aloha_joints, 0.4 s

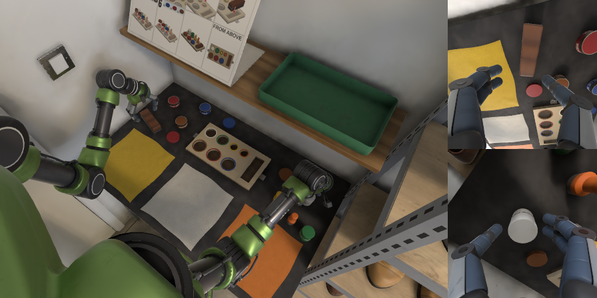R joints 10 19 85 -17 -68 -154, 633 -349 42, 0 0 -100, -82 57 0, 67, tips 0 -43 145, 12 41 147, -12 41 147. L joints 24 8 112 25 -88 146, 522 370 111, 0 0 -100, 96 -28 0, 66, tips 0 42 145, 12 -41 147, -12 -41 147. Torso joints 599. Base. Camera 131 -308 991, 43 30 -85, 59 -80 1
[0.426, 0.147, 1.952, 0.431, -1.528, 2.545, 0.52, 0.000, 0.042, 0.145, 0.012, -0.041, 0.147, -0.012, -0.041, 0.147, 0.178, 0.334, 1.486, -0.292, -1.180, -2.692, 0.53, 0.000, -0.043, 0.145, 0.012, 0.041, 0.147, -0.012, 0.041, 0.147, 0.599, 0.000, 0.000, 0.000]

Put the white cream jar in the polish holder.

[0.426, 0.147, 1.952, 0.431, -1.528, 2.545, 0.52, 0.000, 0.042, 0.145, 0.012, -0.041, 0.147, -0.012, -0.041, 0.147, 0.178, 0.334, 1.486, -0.292, -1.180, -2.692, 0.44, 0.000, -0.036, 0.145, 0.012, 0.035, 0.147, -0.012, 0.035, 0.147, 0.599, 0.000, 0.000, 0.000]
